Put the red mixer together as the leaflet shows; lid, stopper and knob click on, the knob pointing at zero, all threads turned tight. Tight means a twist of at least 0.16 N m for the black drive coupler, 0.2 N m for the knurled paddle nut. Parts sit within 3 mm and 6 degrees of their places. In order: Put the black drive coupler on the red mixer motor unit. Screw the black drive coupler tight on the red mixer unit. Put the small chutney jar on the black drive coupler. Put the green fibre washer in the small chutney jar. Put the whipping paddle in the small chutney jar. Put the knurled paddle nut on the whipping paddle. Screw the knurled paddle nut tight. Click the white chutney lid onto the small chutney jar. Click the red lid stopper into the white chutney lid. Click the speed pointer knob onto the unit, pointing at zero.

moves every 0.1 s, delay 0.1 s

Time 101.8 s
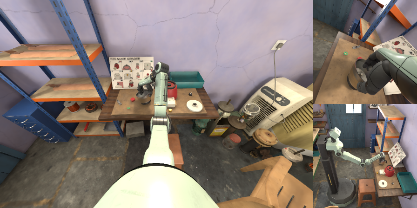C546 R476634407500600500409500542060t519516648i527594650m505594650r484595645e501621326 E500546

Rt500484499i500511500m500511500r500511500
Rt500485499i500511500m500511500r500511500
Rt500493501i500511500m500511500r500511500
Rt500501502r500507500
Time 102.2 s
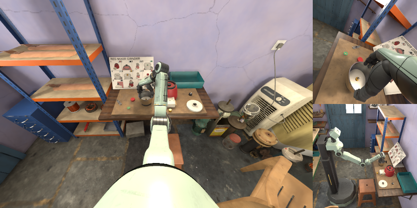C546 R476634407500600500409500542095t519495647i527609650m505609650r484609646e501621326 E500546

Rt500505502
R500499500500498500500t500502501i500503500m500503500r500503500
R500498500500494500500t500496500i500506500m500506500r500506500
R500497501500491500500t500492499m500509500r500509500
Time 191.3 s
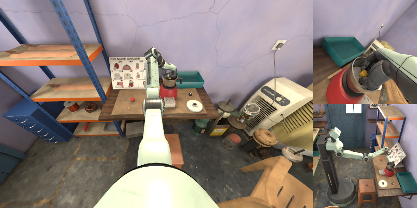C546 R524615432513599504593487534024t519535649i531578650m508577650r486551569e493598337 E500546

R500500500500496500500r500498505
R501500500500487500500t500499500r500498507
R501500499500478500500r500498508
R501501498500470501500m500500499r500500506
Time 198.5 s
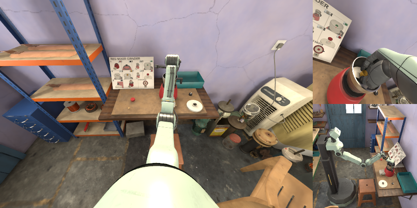C546 R525615432503599513534487593017t519539648i531574650m508575650r486549570e509616328 E500546

R498499501499539499500
R498499501499539499500r500502499
R499499501499536498500t501506499i499497499m500497499r500501499
R499499500499529498500t500502500i500499500m500499500r500499500
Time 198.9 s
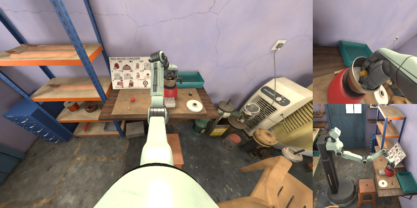C546 R524615432509599509581487558017t519539648i531574650m508575650r486551568e498610332 E500546

R499499500499520499500t500500499i500501500m500501500r500499501
R500499500499510500500t500500499
Rt500499500i500501500m500501500
Ri500501500m500501500
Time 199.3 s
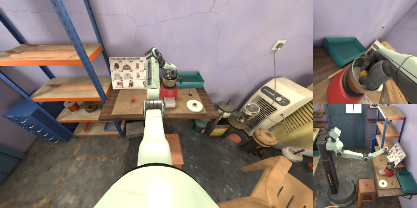C546 R524615432512599505593487535020t519537648i531576650m508576650r486550569e493599337 E500546

Rt500497500i500504500m500504500
Ri500504500m500503500
Rr500499502
R500500500500496500500t500498500i500501500r500498506
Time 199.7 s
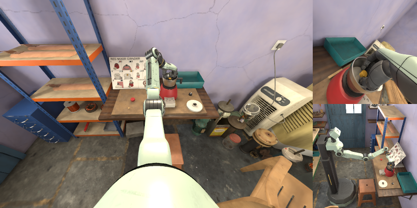C546 R524615432512599505592487536026t519534648i531580650m508580650r486550569e493599337 E500546

R500500499500487500500r500498507
R500501499500478500500r500499507
R501500499500469500500r500500505
R502500499500464500500
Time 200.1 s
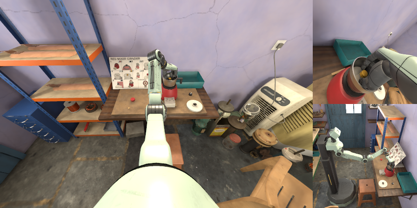C546 R524615432511599507580487558028t519533648i531580650m508580650r486548577e495606334 E500546

R502500498500462501500r500500502
R502500499500461501500
R502499499501461501500
R502500499501461501500
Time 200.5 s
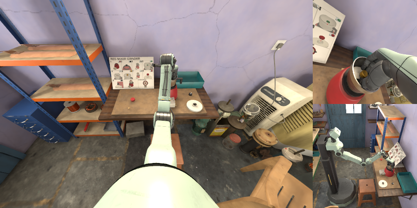C546 R524615432506599511534487593028t519533648i531580650m508580650r486548579e505615329 E500546

R502500500500461501500
R503499500500460502500
R503499500500460502500
R502499501500465502500
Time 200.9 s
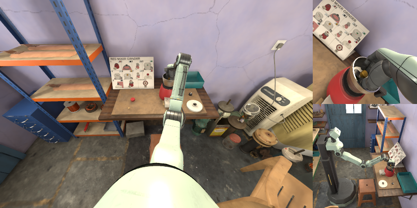C546 R525615431498599512475487596028t519533648i531580650m508580650r486548580e518613328 E500546

R501499501500471501500
R501499500500474501500t501501500i500498500m500498500
R501499500500478501500t501504500i500494500m500495500
R501499500500482501500m500495500
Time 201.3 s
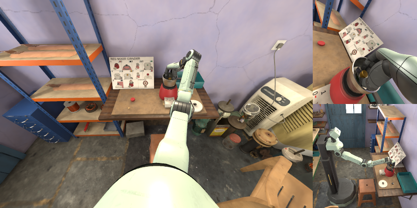C546 R525615432492599510436487576026t519533648i531579650m508579650r486548580e527599332 E500546

R501500500500490501500t500504500i500494500m500495500
R500500500500499501500t500503501m500499500
R500500500500508500500t500499500i500498499m500498499
R500500499500516500500t500504499i499497499m500497499r500500499
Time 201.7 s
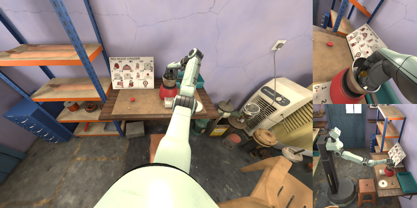C546 R525615432490599509428487568019t520537649i531574651m508575651r486548580e529591334 E500546

R499500499500522500500t501507497i499496498m500495498r500500496
R499500499500526500500t501509497i499495498m499494497
R499500499500528500500r500500496
R499500499499532500500t501509498i499495499m500494498r500500497
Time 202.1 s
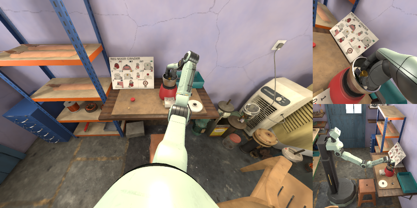C546 R525615432494599512457487589017t520538648i531573650m508574650r486548576e525605330 E500546

R499499499499537499500r500500497
R498499500500539499500r500501497
R498500500500538499500
R498500500499538499500r500501497
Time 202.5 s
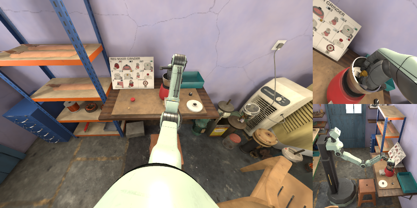C546 R525615432501599513512487598017t520538648i531573650m509574650r486549572e515615328 E500546

R498500500499538499500
R498500500499539499500m499494498r500501497
R498500501499539499500
R499500501499538499500t500508498
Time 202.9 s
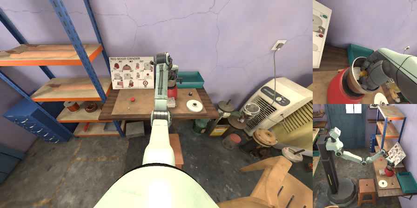C546 R524615432507599510565487575017t520538648i531573650m508574650r486550569e502614330 E500546

R499500500499532499500t500504499i500498499m500498499
R499500500499524499500t500501500i500501500m501501500r500499501
R499500500499515499500t500499500
Ri500501500m500501500
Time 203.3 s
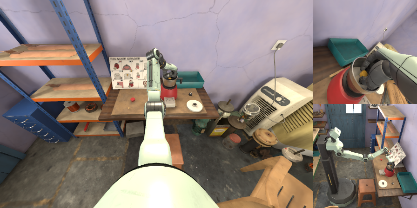C546 R524615432512599506591487540018t520537648i531574650m508575650r486550569e494602335 E500546

Rt500499500i500501500m500501500
Rt500498500i500502500m500502500
Rt500496500i500504500m500504500
Rt500497500m500503500
Rt500499500i500503500r500500502
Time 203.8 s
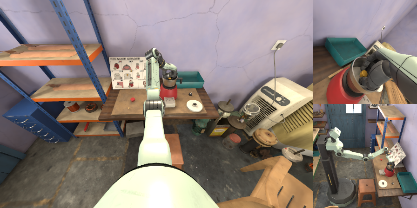C546 R524615432512599505592487538024t519535648i531577650m509578650r486549569e493600336 E500546

R501500500500492500500r500499506
R501500499500482500500r500499507
R501500498500473500500t500499500r500499507
R501499499500465500500
